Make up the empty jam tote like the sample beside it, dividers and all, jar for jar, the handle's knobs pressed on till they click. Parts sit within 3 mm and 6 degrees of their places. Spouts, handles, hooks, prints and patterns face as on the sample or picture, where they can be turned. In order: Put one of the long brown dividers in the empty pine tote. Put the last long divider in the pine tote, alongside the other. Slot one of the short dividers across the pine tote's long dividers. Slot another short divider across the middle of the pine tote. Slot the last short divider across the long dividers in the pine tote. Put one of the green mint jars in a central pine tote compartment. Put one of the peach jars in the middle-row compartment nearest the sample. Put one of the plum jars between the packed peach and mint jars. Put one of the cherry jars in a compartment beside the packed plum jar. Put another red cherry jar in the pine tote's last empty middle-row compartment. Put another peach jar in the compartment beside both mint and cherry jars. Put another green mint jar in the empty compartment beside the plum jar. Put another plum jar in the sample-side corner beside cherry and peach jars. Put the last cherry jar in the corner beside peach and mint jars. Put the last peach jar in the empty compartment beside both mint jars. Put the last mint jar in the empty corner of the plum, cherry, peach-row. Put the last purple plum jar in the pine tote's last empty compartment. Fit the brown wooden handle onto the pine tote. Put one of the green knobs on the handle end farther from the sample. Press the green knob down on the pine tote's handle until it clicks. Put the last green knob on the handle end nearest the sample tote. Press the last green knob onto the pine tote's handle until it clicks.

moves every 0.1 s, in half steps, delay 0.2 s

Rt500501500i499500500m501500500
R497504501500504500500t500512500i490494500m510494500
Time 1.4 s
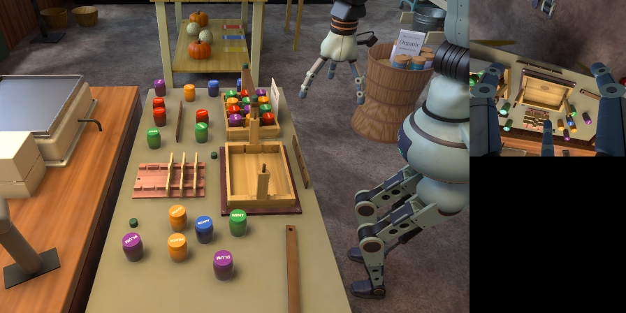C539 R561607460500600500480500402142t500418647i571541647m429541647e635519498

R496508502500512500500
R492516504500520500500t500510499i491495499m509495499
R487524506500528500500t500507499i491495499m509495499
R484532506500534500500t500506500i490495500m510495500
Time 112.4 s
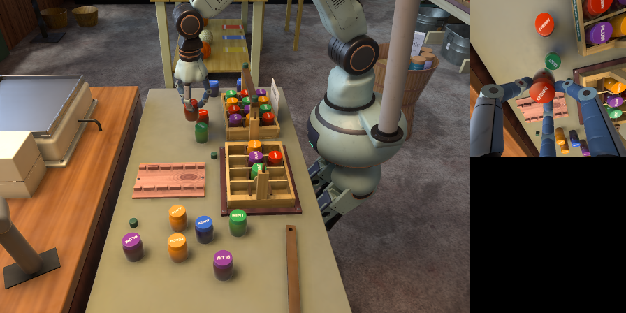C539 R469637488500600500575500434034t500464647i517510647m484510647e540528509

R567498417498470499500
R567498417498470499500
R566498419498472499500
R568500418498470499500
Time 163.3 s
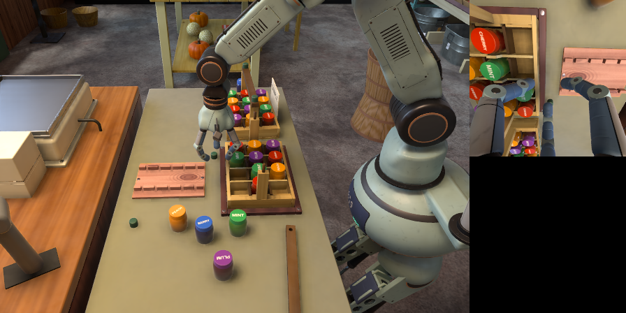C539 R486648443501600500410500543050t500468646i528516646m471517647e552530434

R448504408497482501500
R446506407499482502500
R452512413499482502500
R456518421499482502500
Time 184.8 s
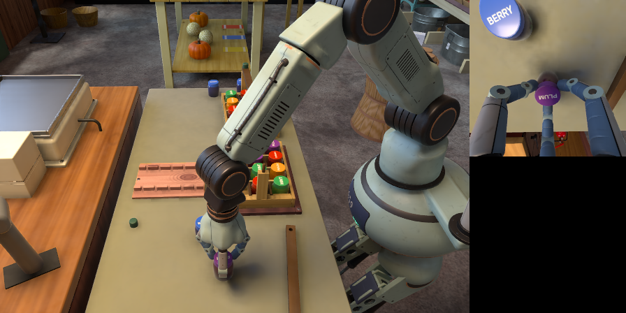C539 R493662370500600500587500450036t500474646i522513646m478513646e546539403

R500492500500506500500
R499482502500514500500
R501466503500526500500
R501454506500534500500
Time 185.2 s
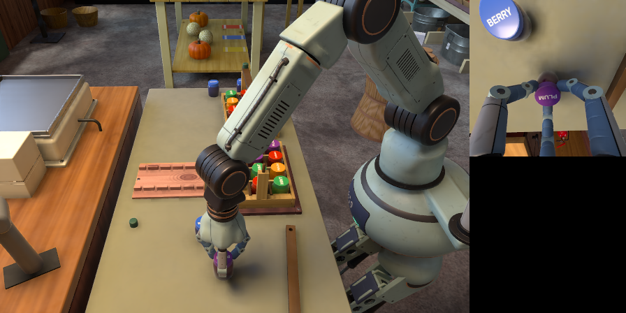C539 R493661370500600500585500447034t500475646i522513646m478513646e547539403

R504446512500536500500
R505444522500536500500
R505448532498536499500
R507454540498536499500
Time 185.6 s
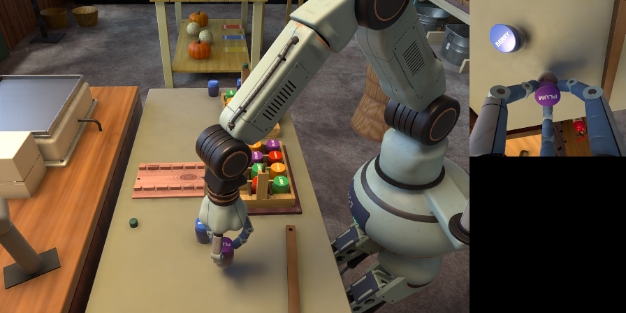C539 R493651372499600500569500428034t500475646i522513646m478513646e551534406

R507462548501536498500
R508470553501536498500
R510478557500536500500
R511484560500536500500
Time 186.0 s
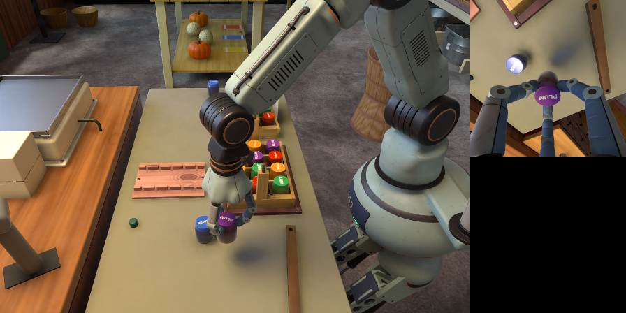C539 R494642381500600500547500411034t500475646i522513646m478513646e557528412

R510490562501536498500
R510494562501538498500
R511498560502536501500
R510500562502536501500
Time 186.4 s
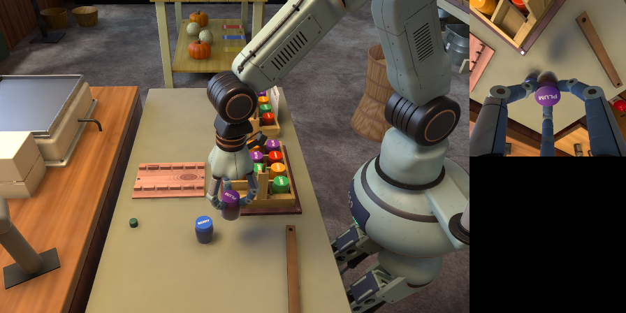C539 R497639394500600499520499402034t500475646i522513646m478513646e562524418

R510500562501536498500
R510502562501536498500
R510506562500536500500
R511510560500536500500
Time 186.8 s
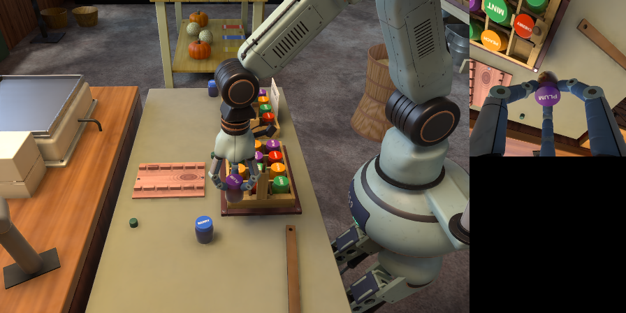C539 R499639408500600500492500400034t500475646i522513646m478513646e565522423

R511514560500538500500
R509518556502536501500
R510526547501536498500
R506532535501534498500
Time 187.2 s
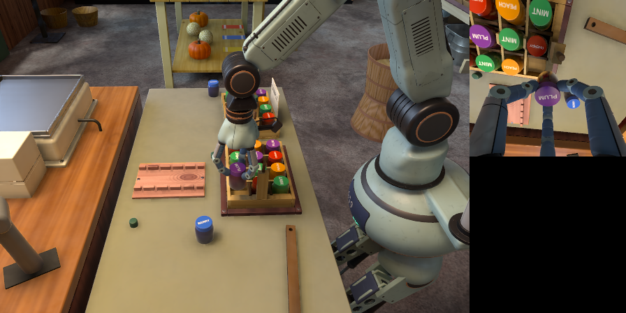C539 R501641421500600499465499406034t500475646i522513646m478513646e567521427

R504528519500528500500
R500520507502520501500
R502510501502510501500
hold
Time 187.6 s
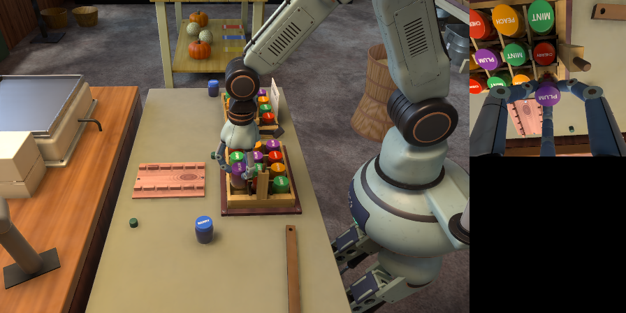C539 R502647427500600499444499417034t500475646i522513646m478513646e564523429

hold
hold
R500502500
R500508500502502501500
R501512498
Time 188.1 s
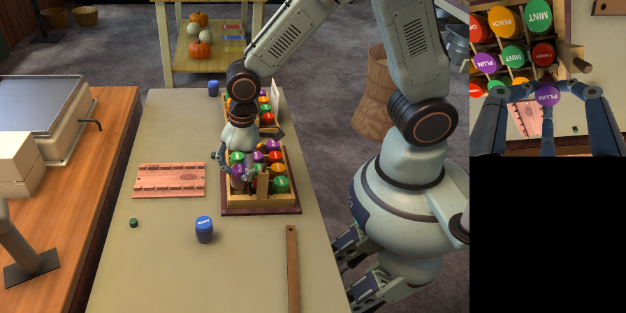C539 R502648428500600500442500419034t500475646i522513646m478513646e563523429

R501514498
R500514500
R500516500
R500522500
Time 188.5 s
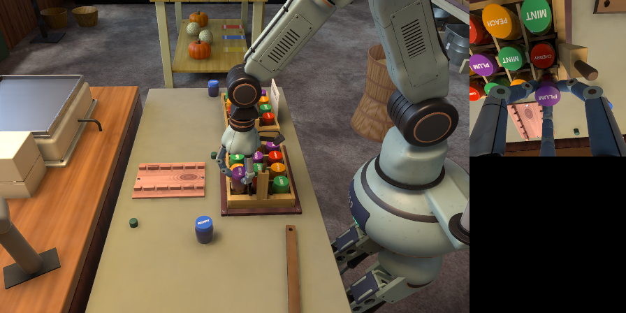C539 R503651427499600501441500419034t500475646i522513646m478513646e562524429

R500528500
R500528500
R499522502
R500516500
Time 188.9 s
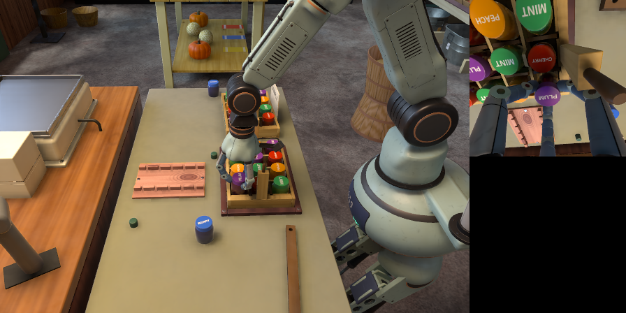C539 R503656427499600501441500419034t500475646i522513646m478513646e558526428

R500510500i478488488m524487487
hold
R500500500
hold
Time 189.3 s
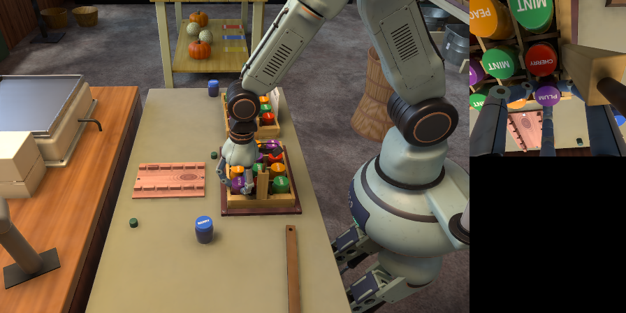C539 R503660427499600501441500419034t500475646i522513646m478513646e555527428

hold
R500500500t500509497i488494496m512493495
Rt500499500i499500500m501500500
Rt500498500i502501500m498501500
Rt500496500i503502500m497502500
Rt500496500i503502500m497502500
Rt500497500
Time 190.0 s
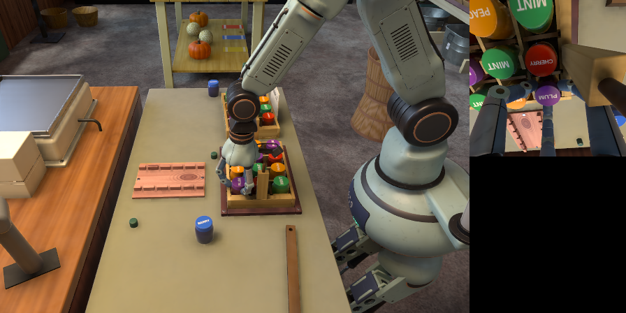C539 R502660427499600501441500419038t500473646i523513646m477514647e555527428

Rt500498500i503501500m497501500
Rt500498500i502501500m498501500
R500492500i502501500m498501500
R500480500
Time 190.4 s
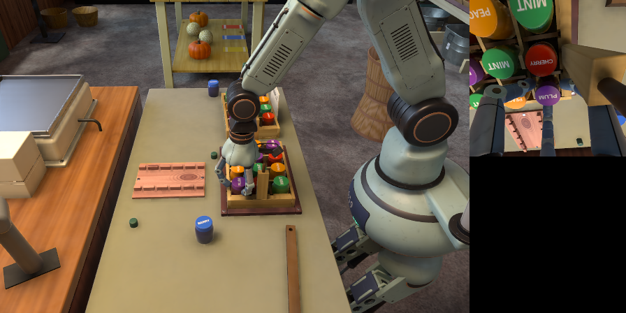C539 R502660427499600501441500419046t500469646i527515646m473516646e555527428

R500458500500502500500
R501432498500508500500
R505414489500518500500
R511404476500526500500
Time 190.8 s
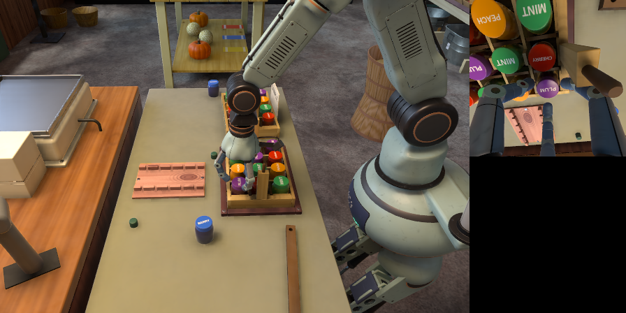C539 R502653427499600501440500420049t500468646i528516647m472516647e559525429

R521412457500528500500
R531428434498530499500
R538446417498530499500
R543466406498530499500
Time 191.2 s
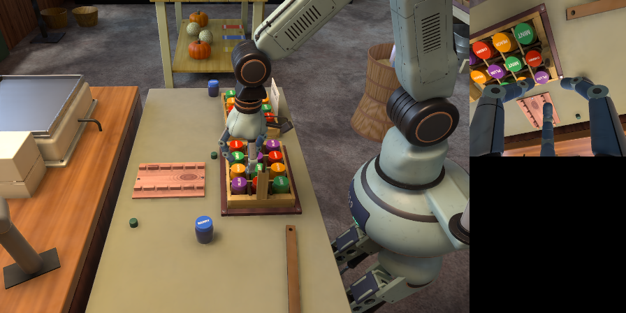C539 R506634420498600501426500433049t500468646i528516647m472516647e574518428

R545482400498530499500
R546494398498530499500
R546510401497530498500
R545524403497532498500
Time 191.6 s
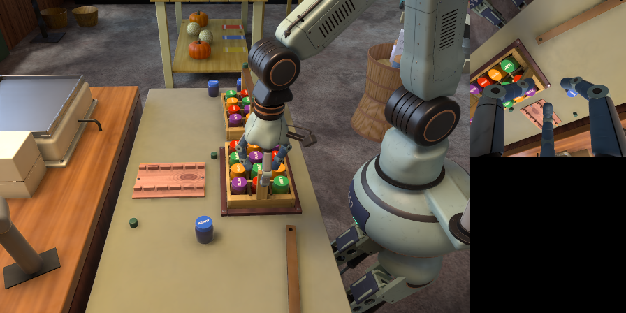C539 R515627400499600501413499452049t500468646i528516647m472516647e583515426

R542542408498530499500
R536560416498530499500
R531580432496530499500
R525596447496530499500
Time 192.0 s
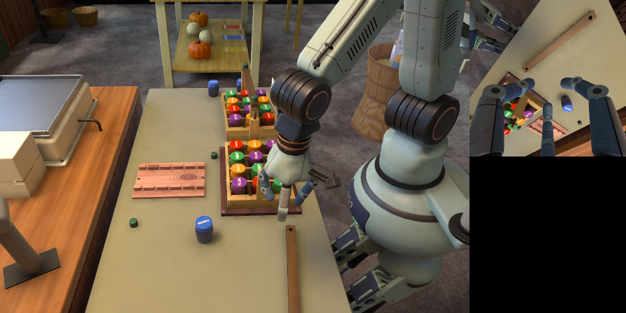C539 R525633379499600501404500473049t500468646i528516647m472516647e581516422

R516598465498530499500
R509596479498532499500
R505578489497526501500
R502554497497520501500
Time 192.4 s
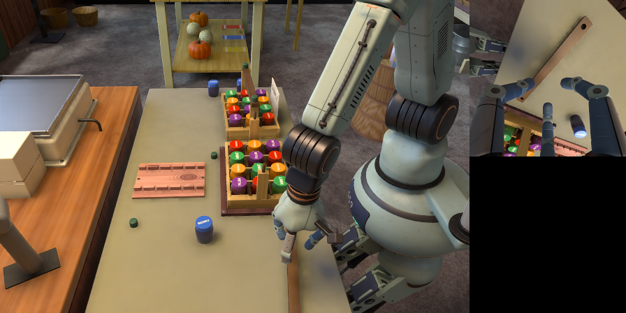C539 R529653369500600501400500496049t500468646i528516647m472516647e570522410

R503530499498512499500
R502512501
hold
hold
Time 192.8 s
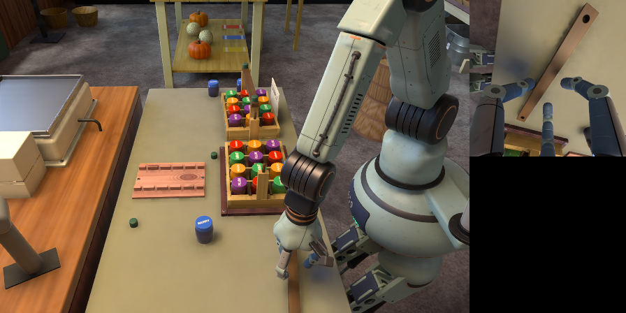C539 R530663368500600500400500509049t500468646i528516647m472516647e563527404

R500510500500502500500
R500522500
R500530500
R500530500
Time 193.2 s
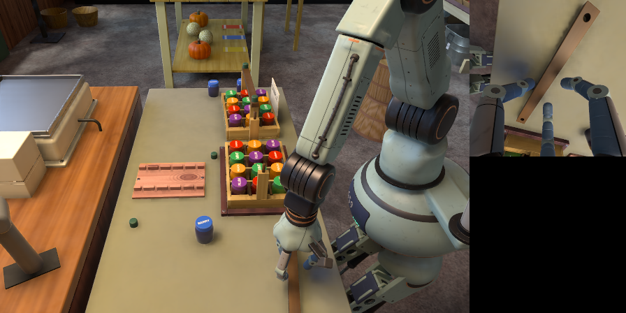C539 R530664368500600499401500510049t500468646i528516647m472516647e562528403

R500524500
R500514500499500502500
R500506500
hold
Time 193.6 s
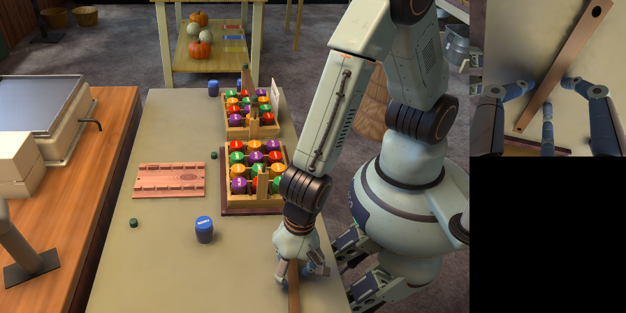C539 R530670368500600499401500510049t500468646i528516647m472516647e559531400

hold
Rt500509500i492495500m508495500
Rt500511501
Rt500512500i493496500m507496500
hold
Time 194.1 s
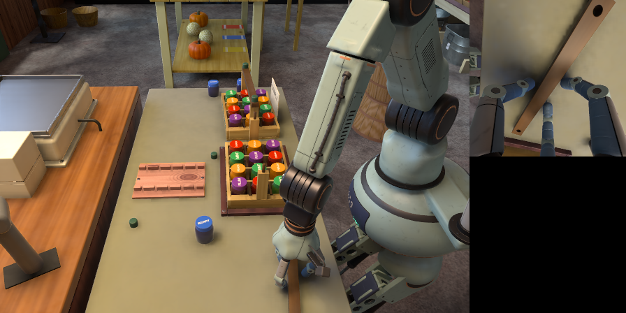C539 R530670368500600499401500510046t500469646i527515647m473516647e558531400

Rt500509499i496498500m504497500
Rt500511498i495496499m506495499
Rt500513497i494494498m508493498
Rt500514495i493491497m508490496
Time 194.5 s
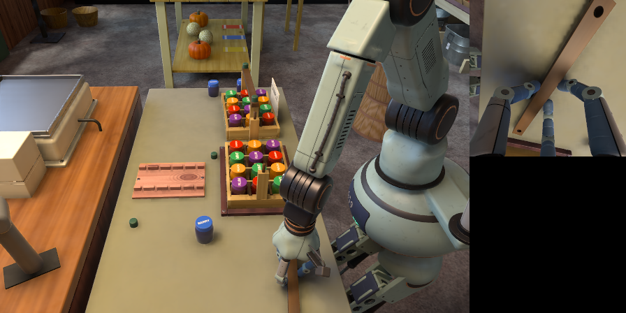C539 R530670368500600499401500510033t500478648i521514647m478514647e558531400

Rt500514493i493488496m508488495
Rt500513492i493486495m506487495
hold
hold
R500486500
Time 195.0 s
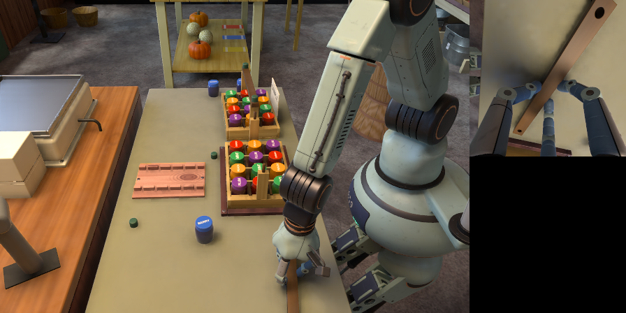C539 R530670368500600499401500510030t500480648i520513647m480513647e558531400

R502470501500498500500
R501446503
R499424504500498500500
R498410511500496500500
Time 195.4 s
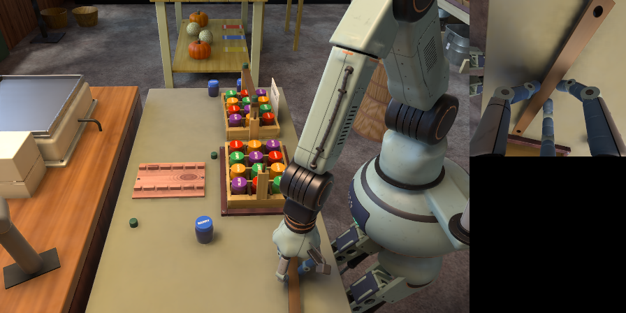C539 R530667368500600499400500510030t500478647i520512647m480512647e560530401

R496402517
R494400527502496501500
R493404539
R489412553501498498500
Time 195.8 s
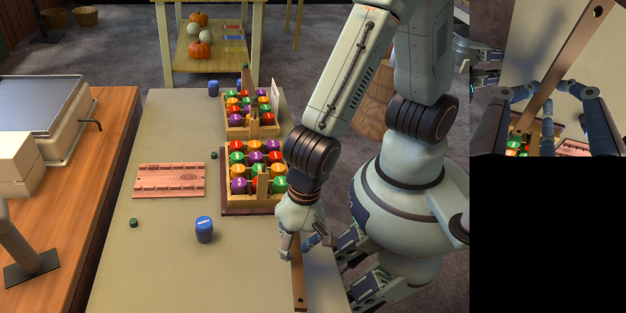C539 R530649371499600499400499507030t500478647i520512647m480512647e572521412

R486424565501498498500
R484438578500496500500
R484454590
R481472598503498499500
